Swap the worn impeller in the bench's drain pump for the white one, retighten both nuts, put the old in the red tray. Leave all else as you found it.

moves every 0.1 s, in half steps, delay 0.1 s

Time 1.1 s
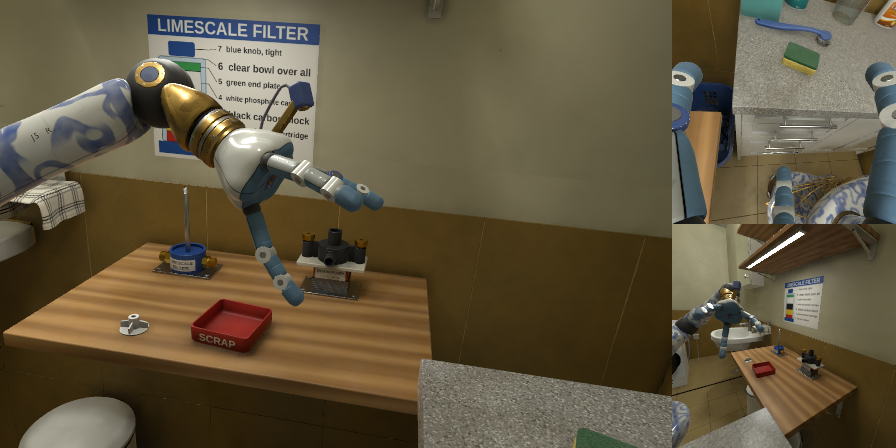C519 R508537359582547466453520414142t500418647i571541647m429541647e394549347

hold
R500496500
R500486500e500488500
R500474500e500474500
R501464499e500462500
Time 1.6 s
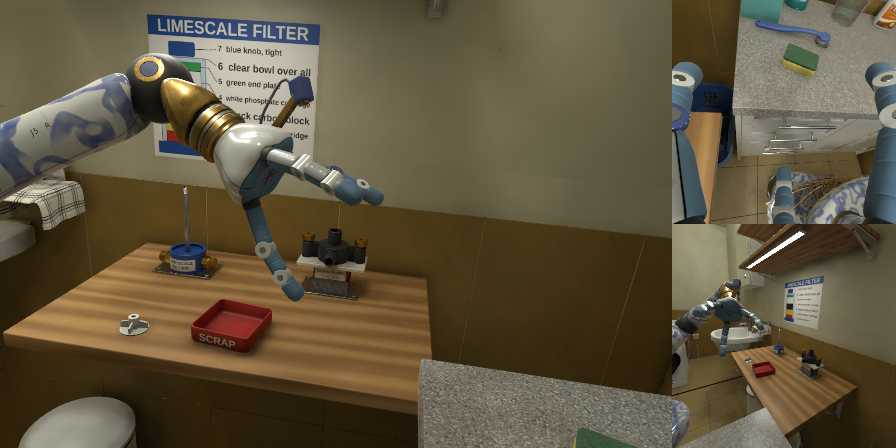C519 R508535359582546466453520414142t500418647i571541647m429541647e394548347

R500454500e503456500
R500450500e503454500
R500452500e503456500
R501456499e500458500
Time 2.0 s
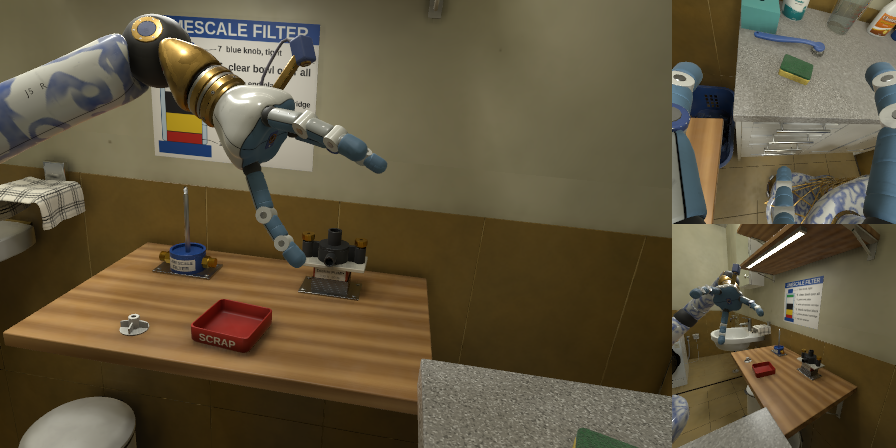C519 R508525360582547466453520414142t500418647i571541647m429541647e395539347

R501458499e500458500
R500460500e500458500
R500460500e500460500
R500462500e500462500
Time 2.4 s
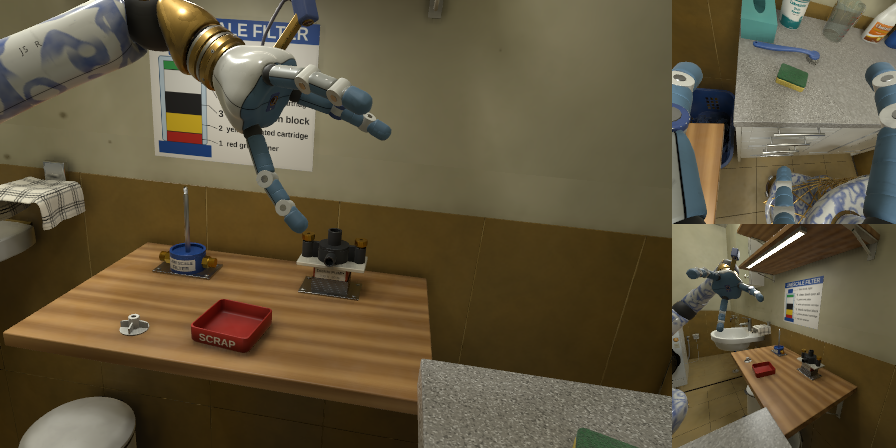C519 R508516359582547466453520414142t500418647i571541647m429541647e395530347

R500462500e500462500
R500460500e500462500
R500462500e500462500
R500464500e499462501
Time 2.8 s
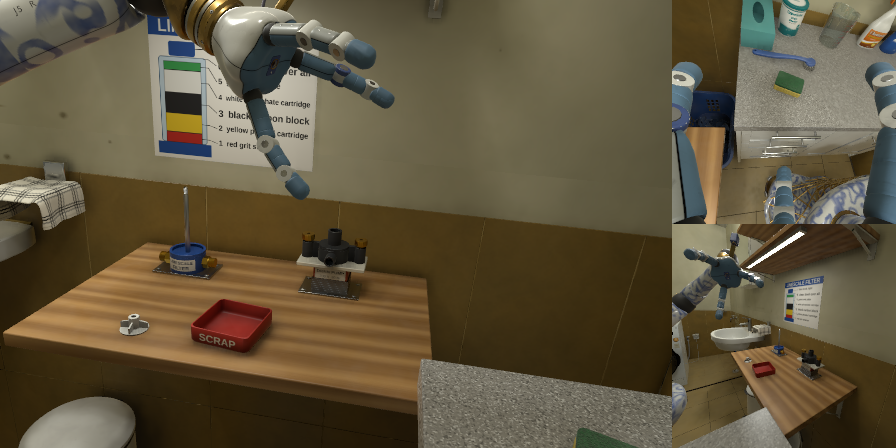C519 R508507359582547466453520414142t500418647i571541647m429541647e395519347

R500460500e499460501
R500458500e500458500
R500466500e497462500
R500476500e494468500
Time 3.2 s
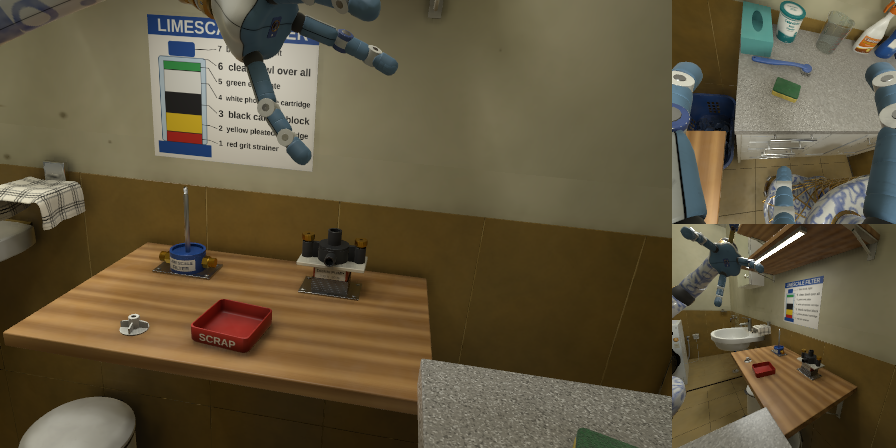C519 R508499359582547466453520414142t500418647i571541647m429541647e395513347

R500488500
hold
hold
hold
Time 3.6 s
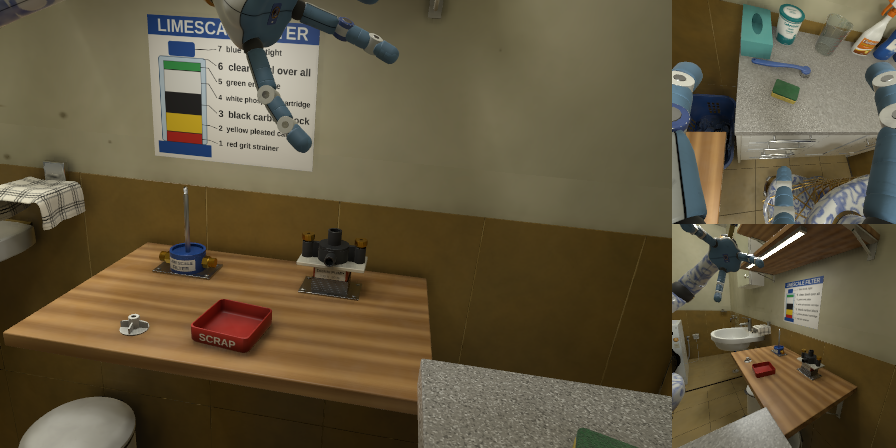C519 R508497359582547466453519414142t500418647i571541647m429541647e394509347

hold
E503506
E516527
E535558
E553586
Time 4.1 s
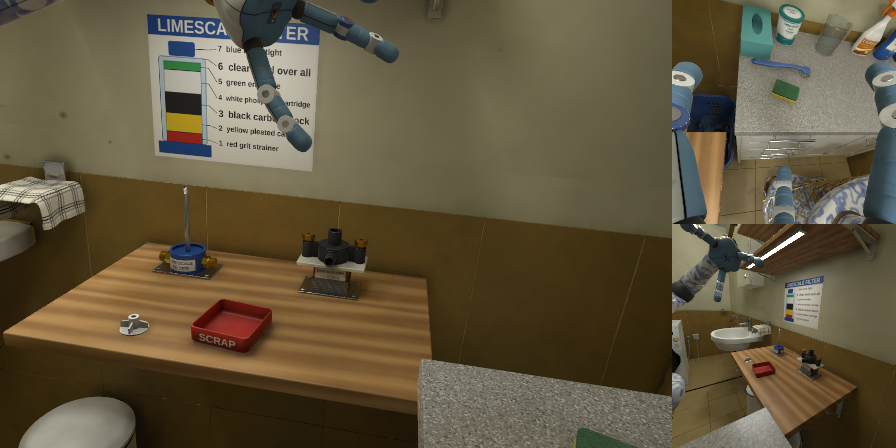C519 R508497359582547466453520414142t500418647i571541647m429541647e394509347

E560597
E553586
E534556
hold
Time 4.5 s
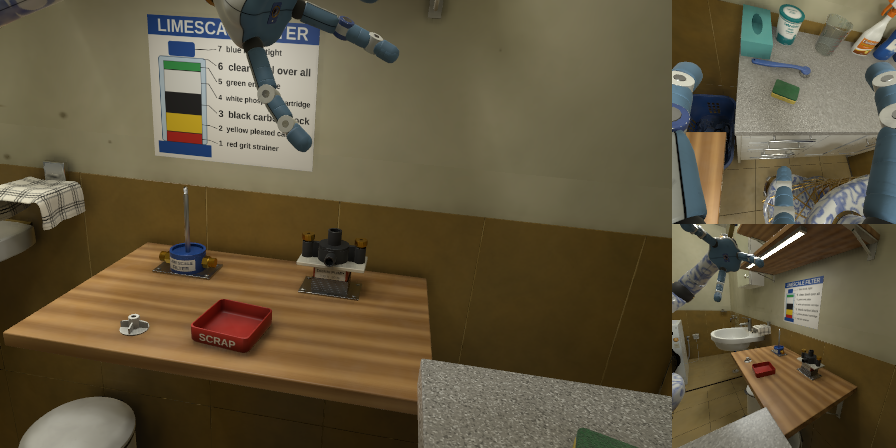C519 R508497359582547466453520414142t500418647i571541647m429541647e394509347

hold
hold
hold
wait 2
R499492498503498501500t500503500i498499500m502499500
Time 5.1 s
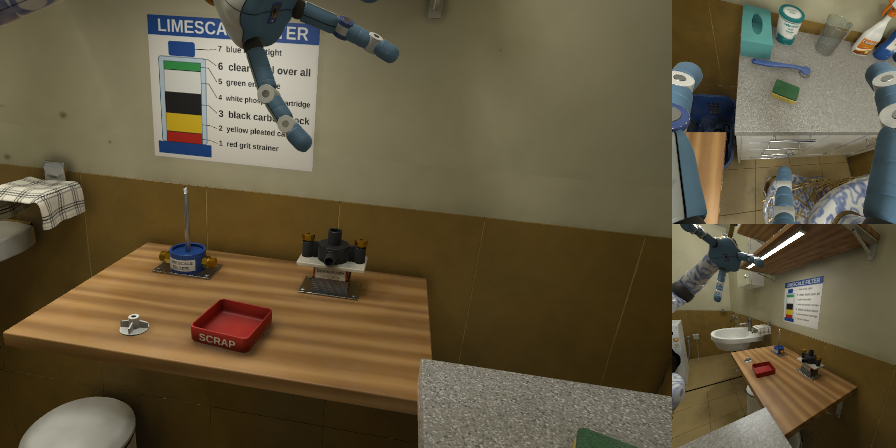C519 R508497359582547466453520414142t500418647i571541647m429541647e394509347

R498484497508496502500t500508500i493496500m507496500
R494470494515492505500t500512500i490494500m510494500
R493458492520488506500t500511500i491495500m509495500
R497446483527484510500t500508500i491495500m509495500
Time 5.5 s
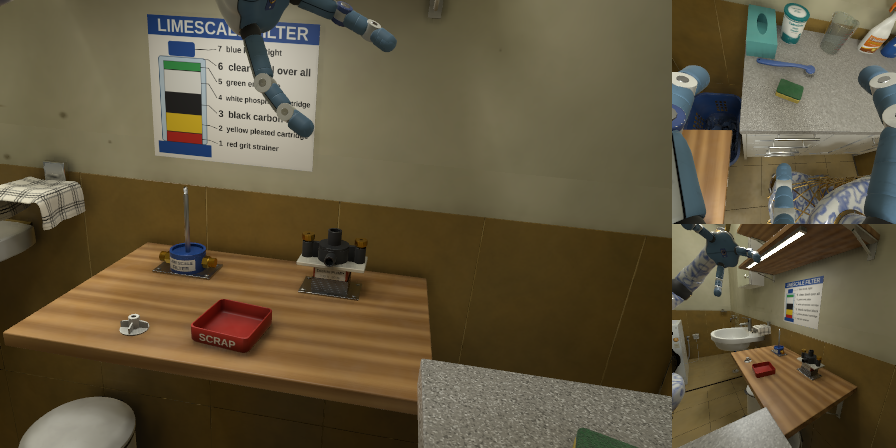C519 R507492359582551474456525414128t500428647i562536647m438536647e394502342

R502438476533482513500t500506500i491495500m509495500
R513436467538480517500t500505500i491495500m509495500
R527440460540478520500t500505500i491495500m509495500
R544454457541478525500t500506500i491495500m509495500
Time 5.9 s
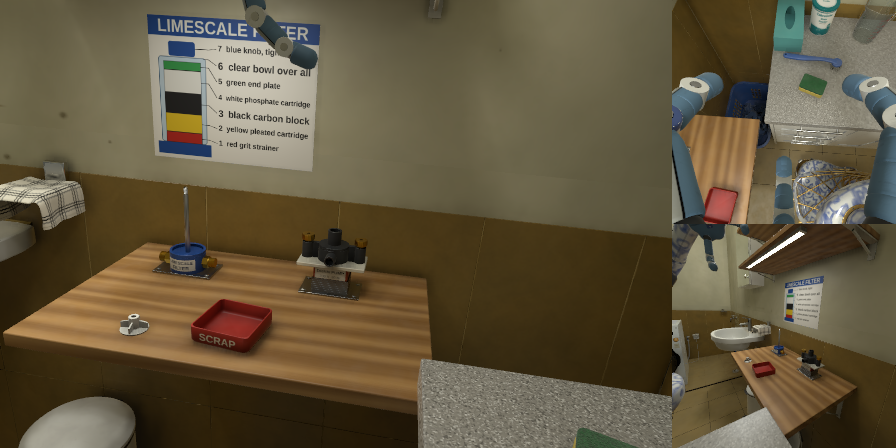C519 R507481355579561496464541416109t500436647i553531647m447531647e398491330

R559470458537480527500t500507500i491494500m509494500
R571492467534484529500t500508500i490494500m510494500
R579510476529486529500t500508500i490494500m510494500
R583528487523486530500t500508500i490494500m510494500
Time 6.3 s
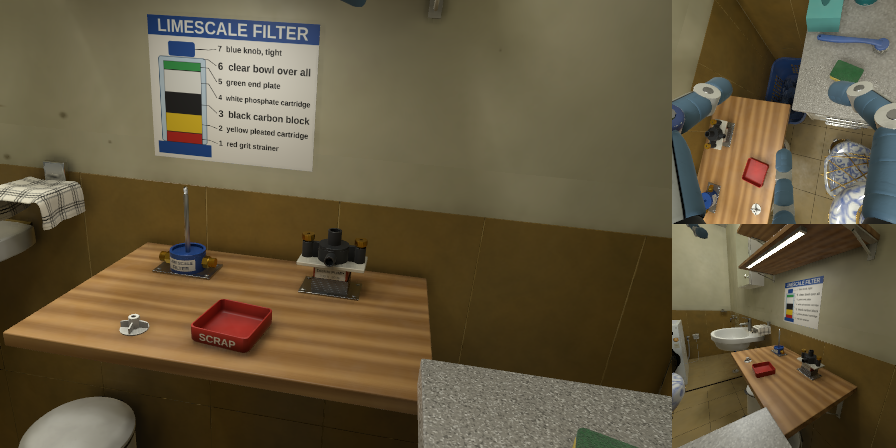C519 R518474347564573525465556425087t500444647i543524647m457524647e415476313

R585544498519486531500t500508500i489494500m511494500
R584562512514488531500t500509500i489494500m511494500
R580576524510488532500t500512499i490494499m510494499
R573586536506490529500t500512499i495497499m505497499
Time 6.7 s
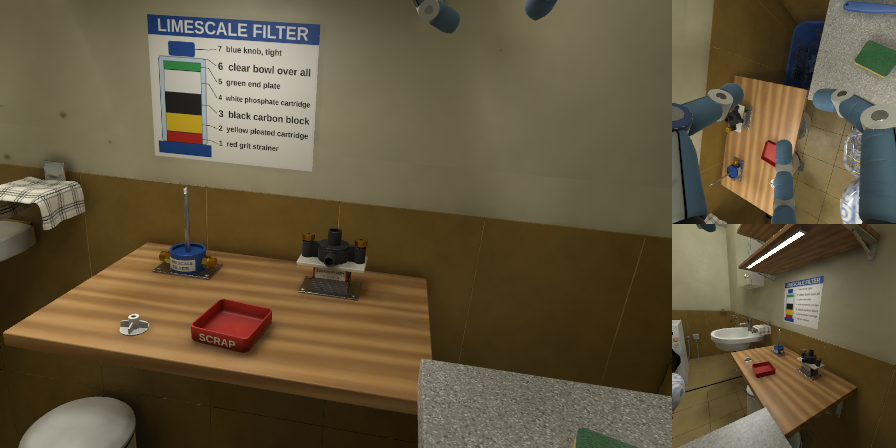C519 R538486347539582543458557429059t500455647i529517647m471517647e448470295

R566596547500490528500t500512500i496498500m504498500
R552602560497490525500t500509500i499500500m501500500
R543608568493490523500t500508498i486492495m514492495e619548508
R529610571487488522500t500501500i499499500m501499500e604552526
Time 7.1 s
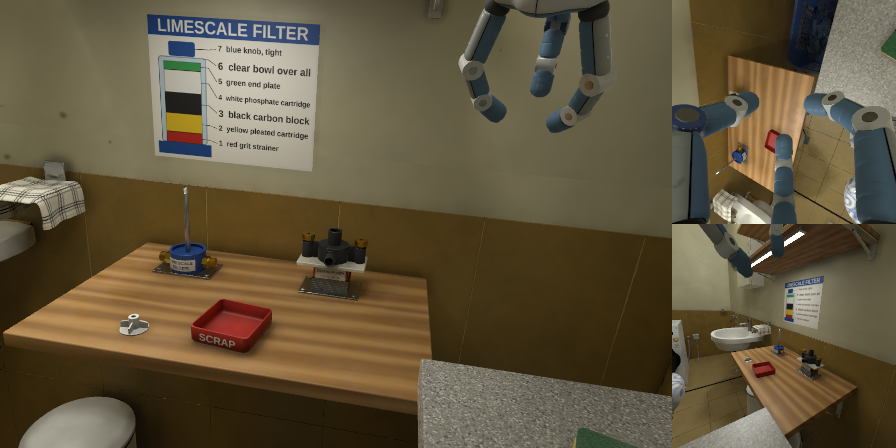C519 R551507358517588545452547426042t500469647i525514647m475514647e477478291

R517610574485488518500t500503499i496498499m504498499e588552545
R504608580483488515500t500515495i486492493m514492493e569550556
R493604577481486511500t500500501i504502501m496502501e558550565
R482598579479486508500t500498502e543548572
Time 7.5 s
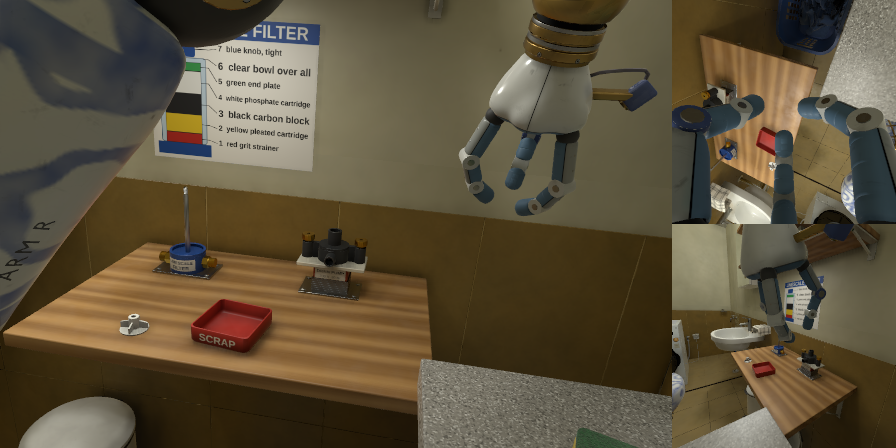C519 R553531374500594535454531417019t500479643i513508642m487508642e493490303

R472590578478486506500
R462578577478484502500
R456570573478482499500
R450558572481482495500
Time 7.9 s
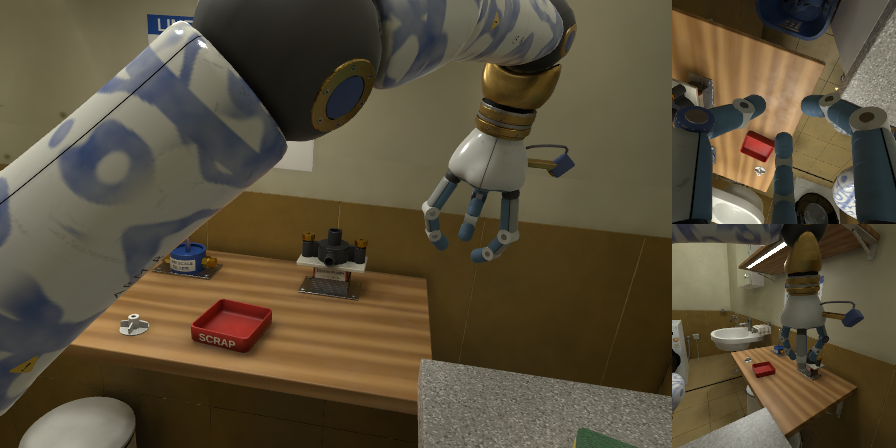C519 R546550390493598518463514408038t500473647i523513646m477513646e498499320

R445544568481482492500
R445528559484484493500
R451516550488486491500
R460506538490488492500
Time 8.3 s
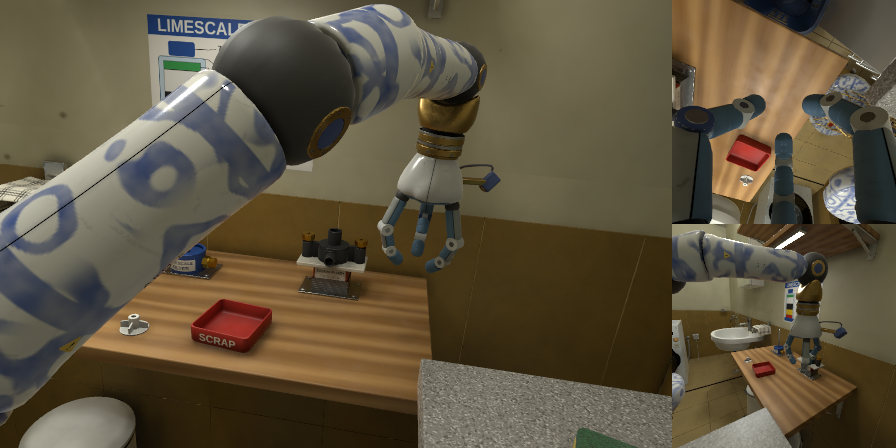C519 R536559402495600506474504403038t500473647i524513646m476513646e495503332

R468498529494490494500
R476496519498494497500
R485496509499496498500
R493498504499498498500
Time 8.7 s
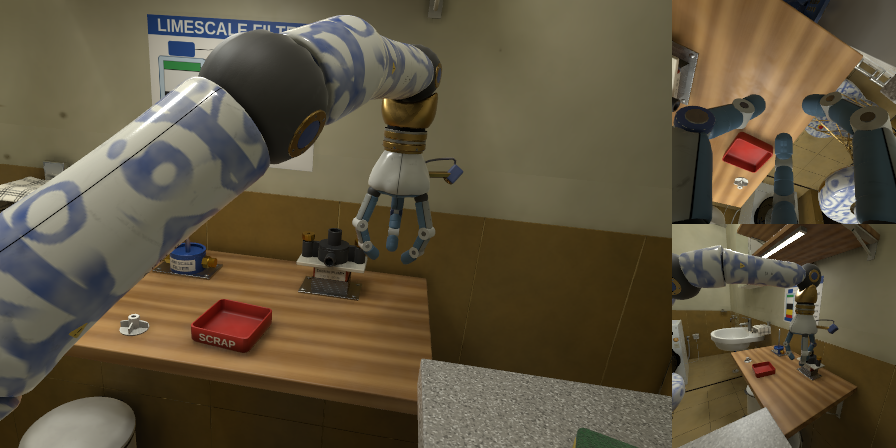C519 R529559409500600500482500402038t500473647i524513646m476513646e490504338

hold
hold
hold
B502500500
B508501500
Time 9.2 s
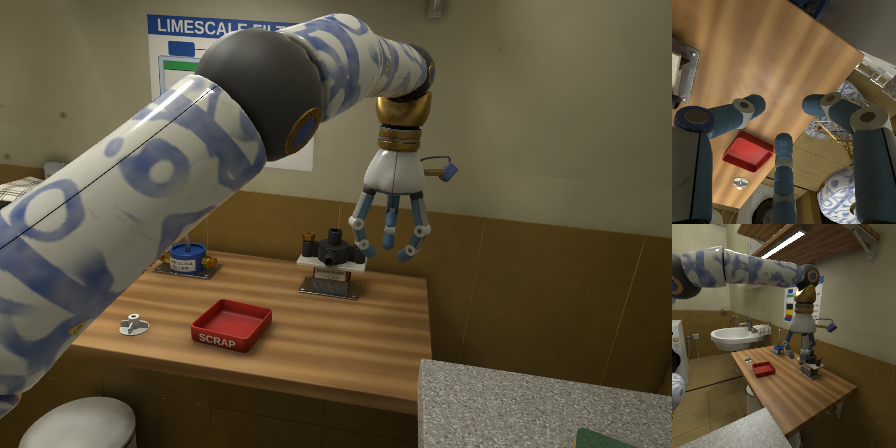C519 R528559410500600500482500402038t500473647i524513646m476513646e490504339

B516502500
B524503500
B530504500
B536505499
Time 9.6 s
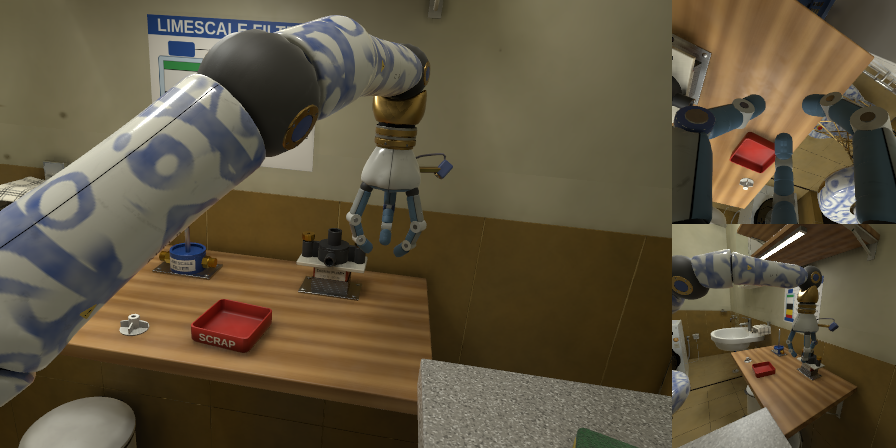C519 R527559416500600500482500402038t500473647i524513646m476513646e489504345

B540506499
B542506500
B542506500
B541506500
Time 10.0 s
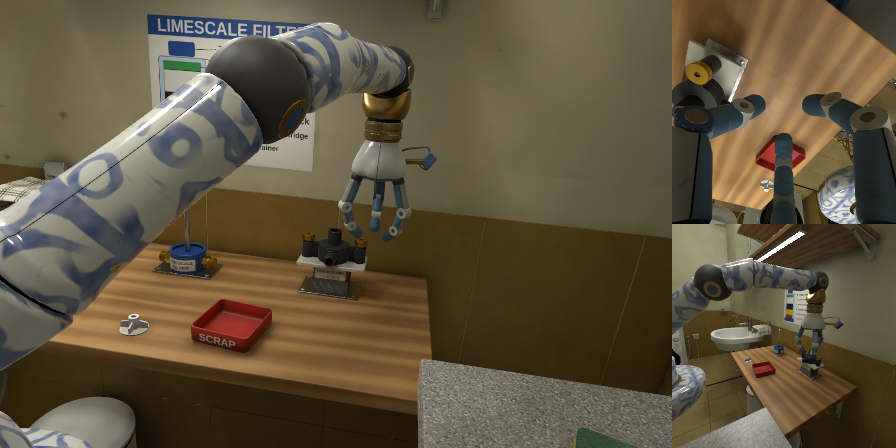C519 R524559432500600500482500402038t500473647i524513646m476513646e486504361

B537505500
B532504500
B526503499
B519503499
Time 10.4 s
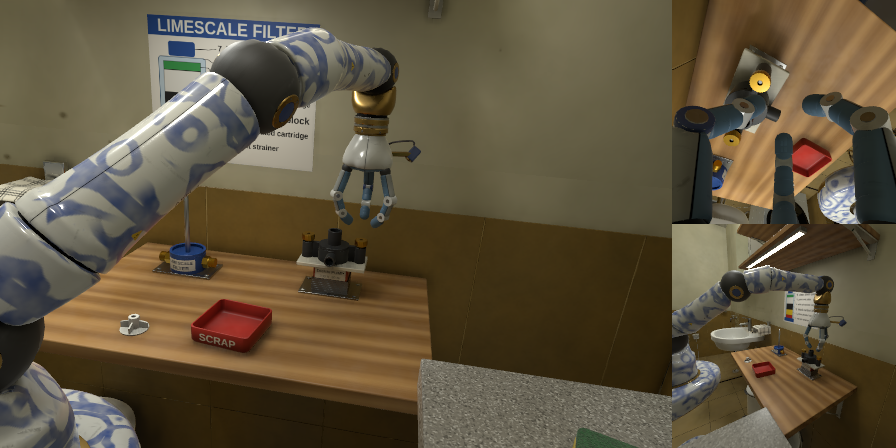C519 R521559450500600500482500402038t500473647i524513646m476513646e482504380

B511502500
hold
hold
hold
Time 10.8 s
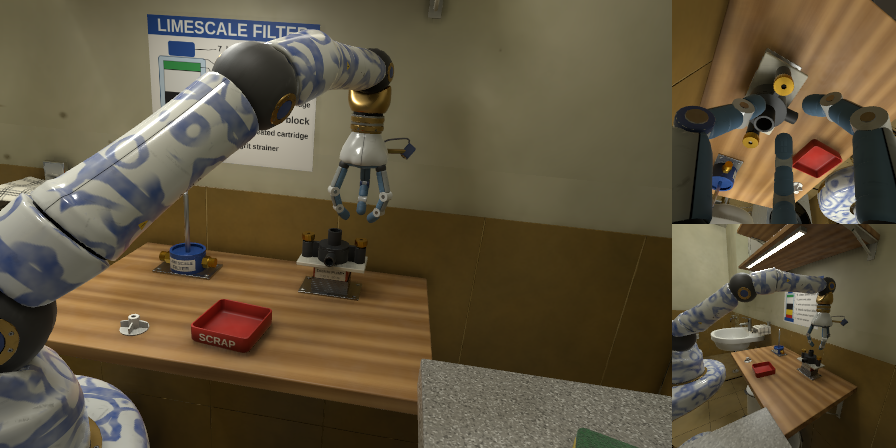C519 R520559454500600500482500402038t500473647i524513646m476513646e482504383

hold
hold
Re493496504
Re485492507
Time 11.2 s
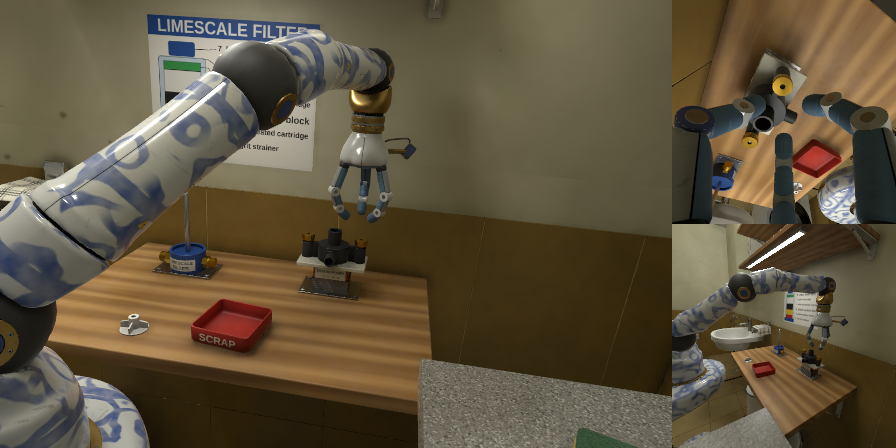C519 R520559453500600500482500402038t500473647i524513646m476513646e481504383

Re482492509
hold
hold
hold
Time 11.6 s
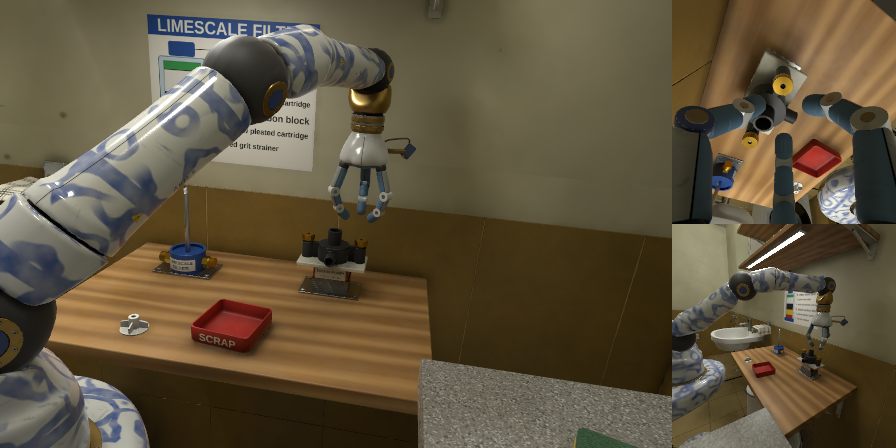C519 R520559454500600500482500402038t500473647i524513646m476513646e479503384

hold
R500504500e494498506
R499510498498500501500e490498511
R499516498498500504500e485502518
R502518499498500504500e481504523
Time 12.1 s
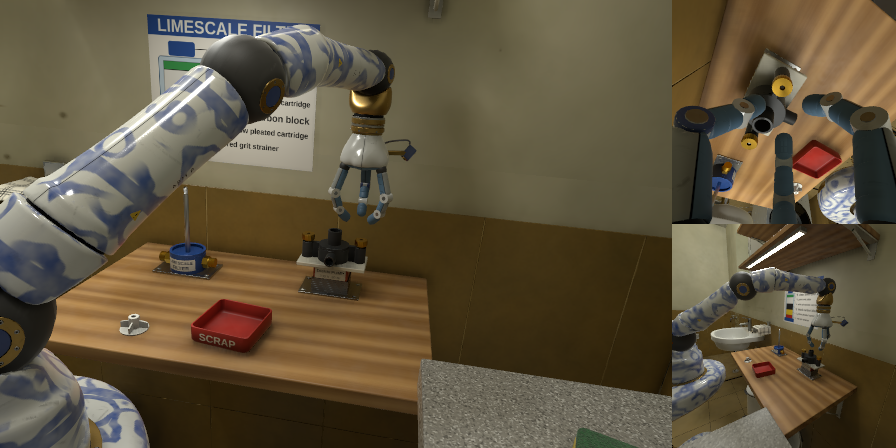C519 R520561453499600499482499402038t500473647i524513646m476513646e477503386

R504514502e478504525
R505506501e477504523
R507500503502500499500e477502521
R508496505502500496500e479500515
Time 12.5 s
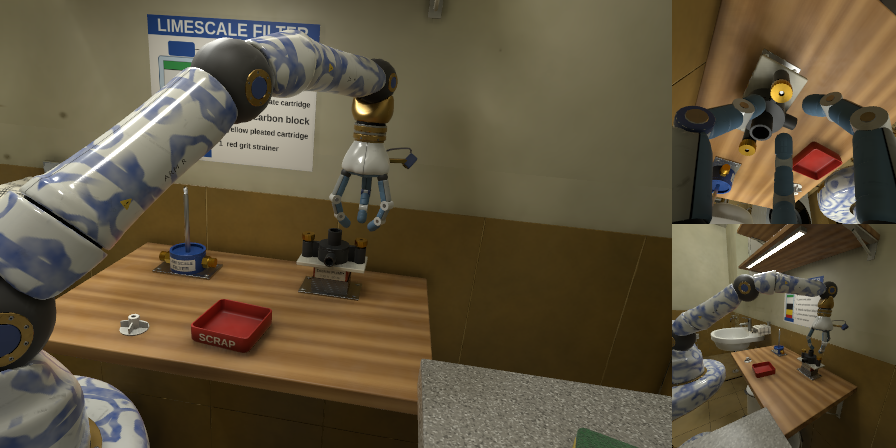C519 R521563454498600498482498402038t500473647i524513646m476513646e472504391

R505494504502500496500e484500512
R504494502e491500505
Re497500502
R500500500
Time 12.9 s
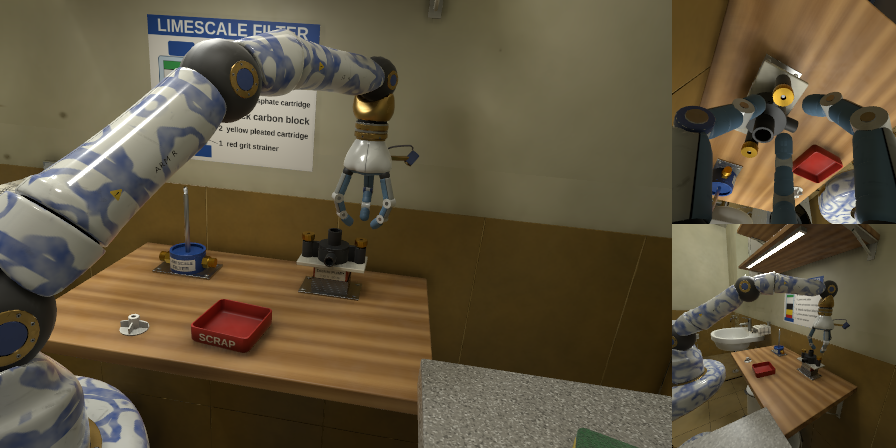C519 R522562454500600500482500402038t500473647i524513646m476513646e470504392

hold
hold
R498514501
R498528501502500499500
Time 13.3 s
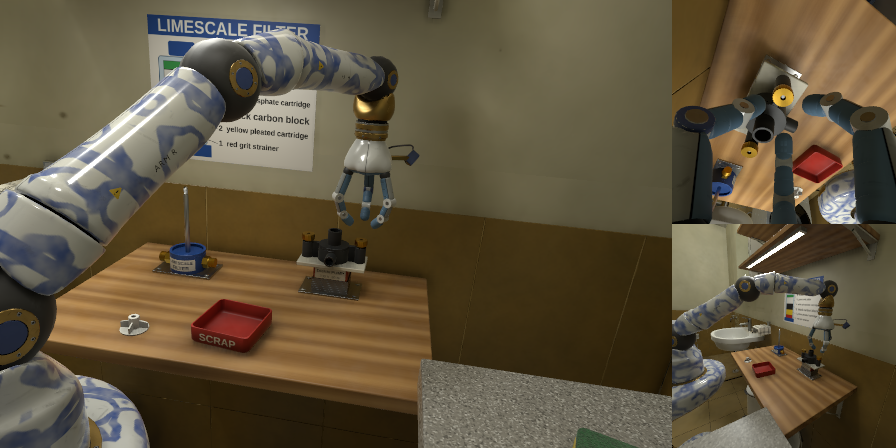C519 R522563454500600500482500402038t500473647i524513646m476513646e470504393

R498536501502498499500
R499534498
R500530500
R500520500
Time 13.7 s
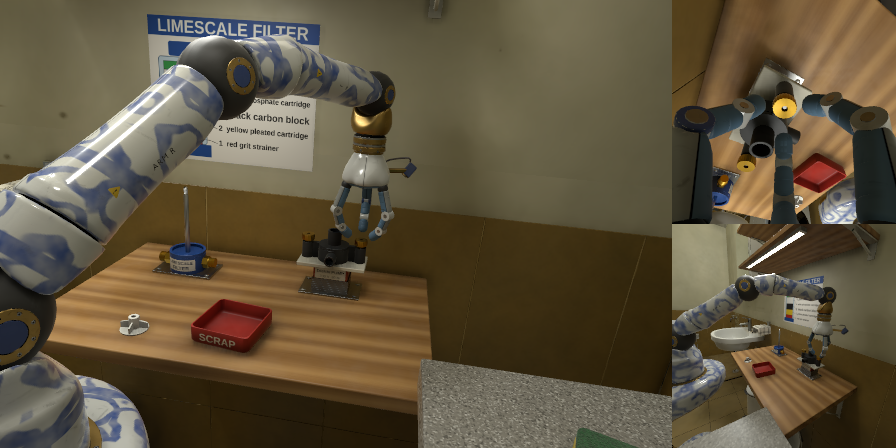C519 R522570455500600500483500401038t500473647i524513646m476513646e469503393

R500510500
hold
hold
hold
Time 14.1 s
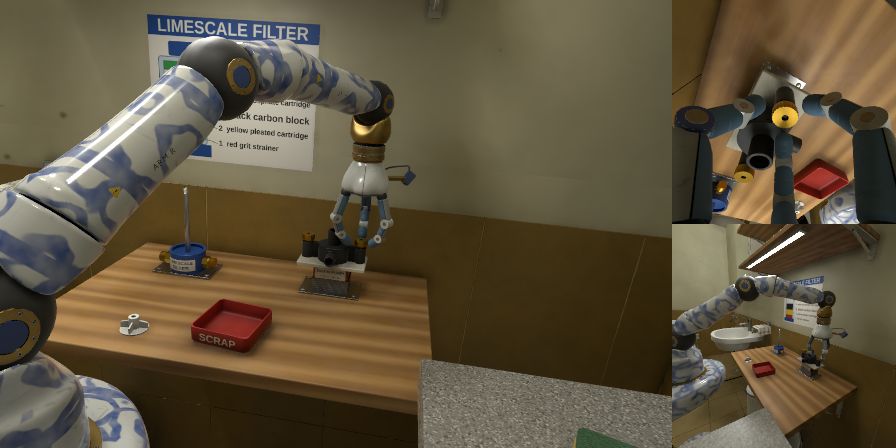C519 R522572455500600501483501401038t500473647i524513646m476513646e469503393

R501498497498498501500t500506500i496498500m504498500
Rt500512500i491495500m509495500
R502500499500496500500t500512500i490494500m510495500
R500500500500496500500t500506500i491495500m509495500
Rt500499499i499500500m504498500
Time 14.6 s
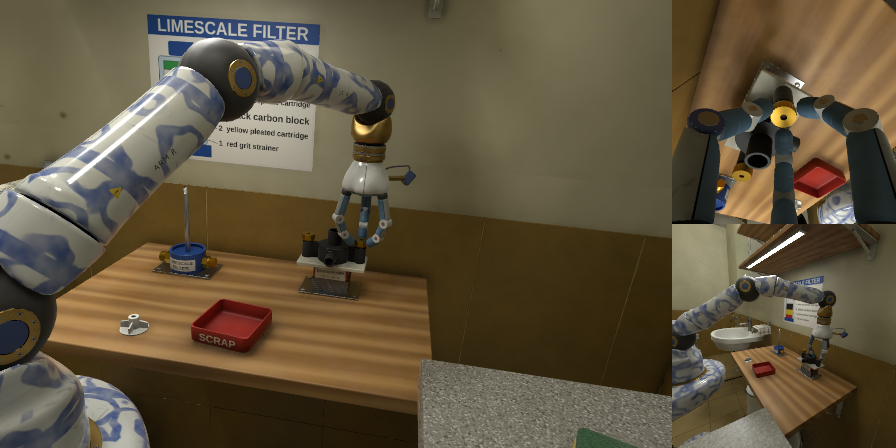C519 R522572454500600500485500401023t500481648i517510647m483510647e469504393

R500500500500498500500t500509496i492495496m507496496
R500500500500496500500t500521489i478488485m520488486
Rt500530483i468481475m530482476
Rt500532480i465479471m533481472
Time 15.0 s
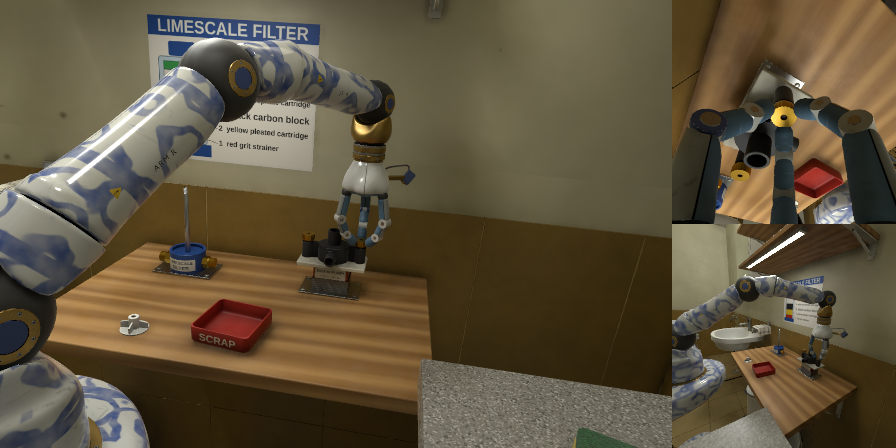C519 R522572454500600500487500401019t500482647i515509646m486508646e469504393

Rt500532479i465478470m533480471
R502502499500486500500t500533478i469477472m530481474
R500506500498464501500t500527482i469479471m532482472
R500506500499434503500i470479472
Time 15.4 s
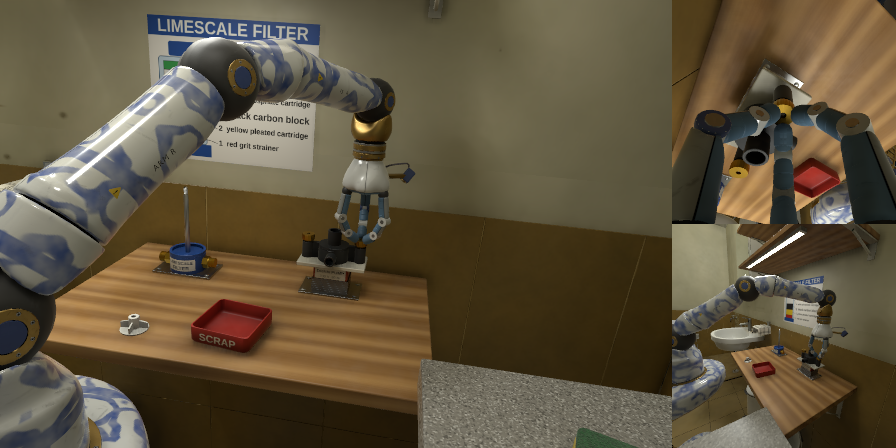C519 R522571454500600500495500400011t500487645i510510645m487506644e470504393

R500506500501408502500t500526482m532483473
R498506501501396502500t500526483i471479473m531484474
R498506501498394501500t500525483i472479474
R497506499498394501500
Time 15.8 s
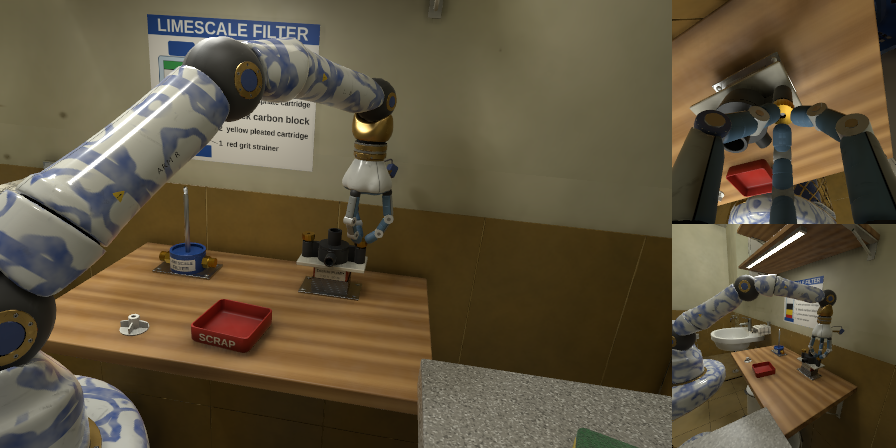C519 R523571454500600500558500419011t500488645i510510645m487506644e472504391

R497506499499394503500
R497506499499394503500t500525484i472479475m530484475
R497506499499396503500e518502487
R496506498499394503500
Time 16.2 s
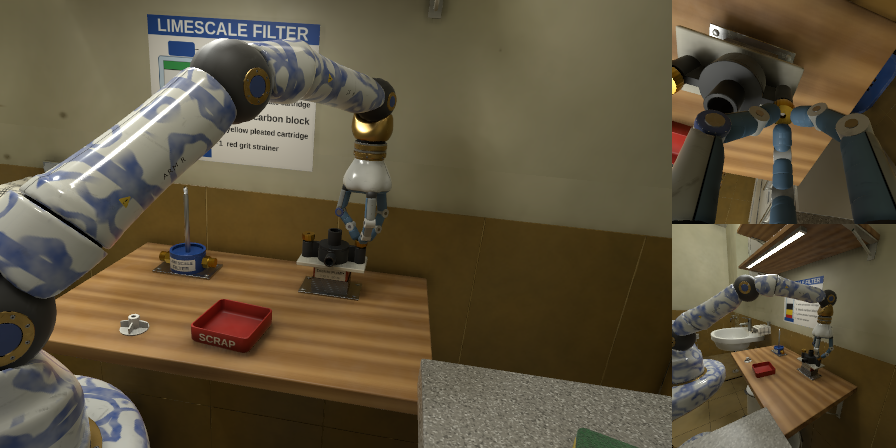C519 R523571454501600500599499483011t500488645i510510645m487506644e475504389

R496508498499394503500t500524484i473479475
R496508498499394503500m530484476
R498508497499394503500t500524485i473480476
R498508497498394504500
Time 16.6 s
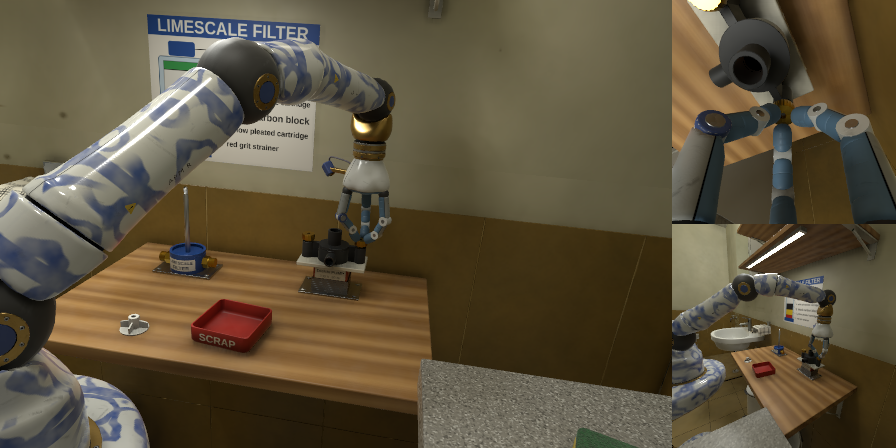C519 R522571455501600501582499557011t500488645i510511645m487506644e477504387

R498508497498394504500
R498508497498396504500t500523485i474480477m529485477
R498508497498396501500
R498508497498394501500t500522486i475480478m528485478
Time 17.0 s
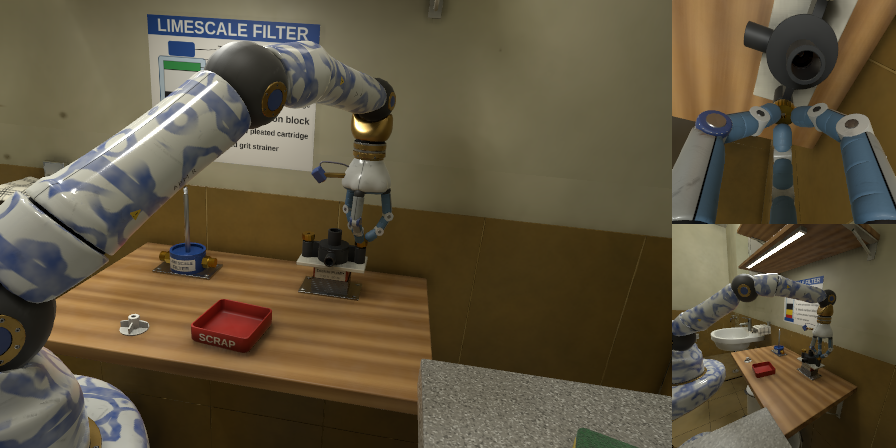C519 R522571455500600500518499598011t500488645i509511645m487506644e479504385

R500508496498394504500e520514490
R501508497498394504500i476481479m528486479
R501508497498394501500
R501508497498394501500
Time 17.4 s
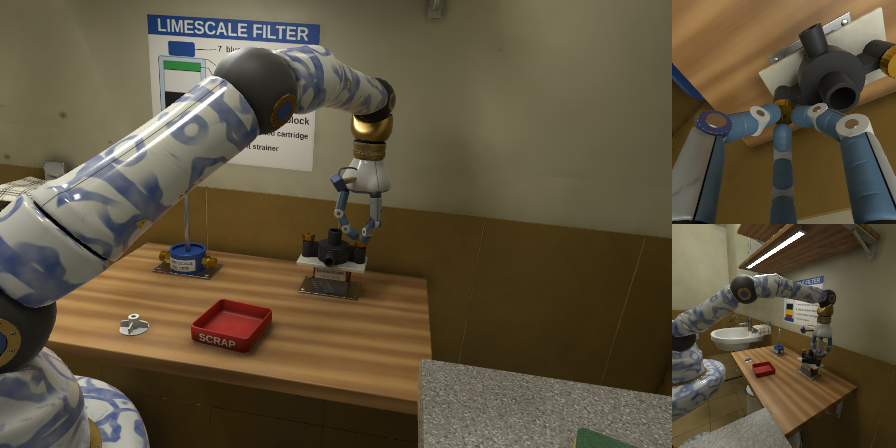C519 R522571455500600501452499588011t500488645i509511645m487506644e482506384

R501508497497396502500
R501508497497396502500
R501508497498394501500
R502508499499394503500
